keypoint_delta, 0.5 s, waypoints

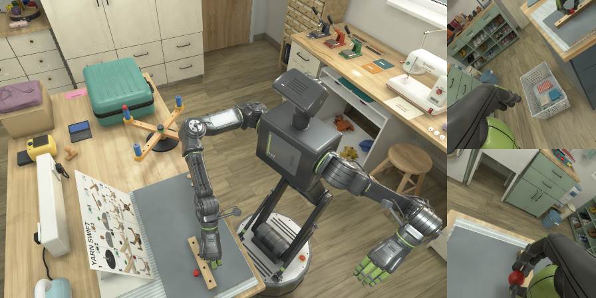R -26 1076 470, 1 100 0, 10 0 -100, 15, tips 15 32 124, 24 62 125, 6 61 125, -10 40 60, -21 39 54. L 471 944 393, 0 100 0, 86 0 52, 96, tips 15 12 123, 21 -106 124, 4 -106 125, -13 -107 122, -28 -104 102. Base. Camera 1150, 0 72 69, 100 0 0

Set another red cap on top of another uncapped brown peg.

R427471598504501487493501516t501508497i499496498m500497499r500501497l500501498 L500500500500500500500500500 B500500500
